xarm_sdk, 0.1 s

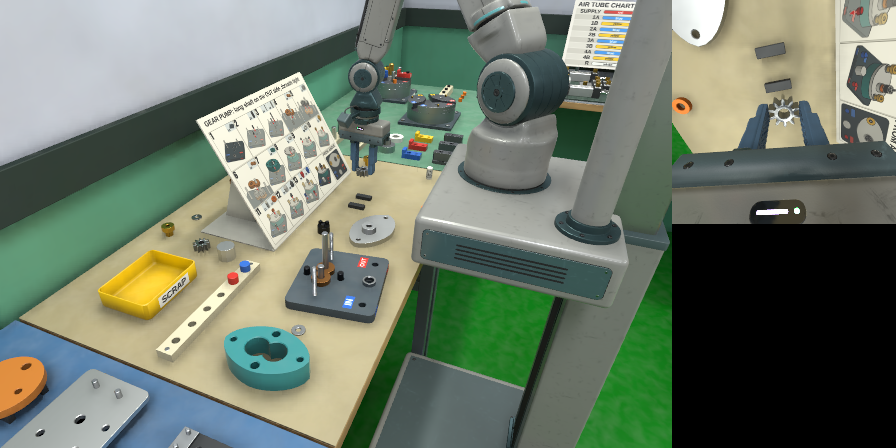R 386 -134 83, 1 0 -100, 100 -10 1, 33. Base. Camera 33 831 550, 35 -78 -52, -92 -40 0
arm.set_servo_cartesian([386.2, -134.4, 82.6, 179.6, -0.1, 84.4])
arm.set_gripper_position(257)
base.move(0.0, 0.0, 0.0)

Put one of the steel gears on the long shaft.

arm.set_servo_cartesian([377.9, -69.1, 94.8, 180.0, -0.1, 83.9])
arm.set_gripper_position(192)
